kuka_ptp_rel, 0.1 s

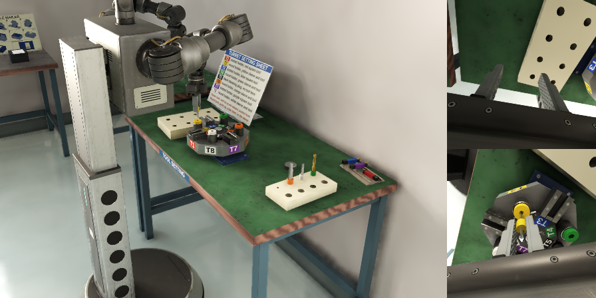R joints 98 -16 -106 101 -70 4 79, 363 87 181, 0 0 -100, 78 62 0, 16. L joints 114 57 -122 118 -74 6 -34, 440 399 232, 0 0 -100, -3 -100 0, 58. Torso joints 814. Base. Camera -513 -1501 889, 48 75 -45, 84 -54 0

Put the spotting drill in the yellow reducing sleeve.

R: PTP_REL {A1 -0.57, A2 -0.21, A3 -0.50, A4 -0.39, A5 0.21, A6 -0.47, A7 -0.21}
R: GRIP(0.5)
L: PTP_REL {A1 0.00, A2 0.06, A3 -0.01, A4 -0.01, A5 0.01, A6 -0.01, A7 -0.07}
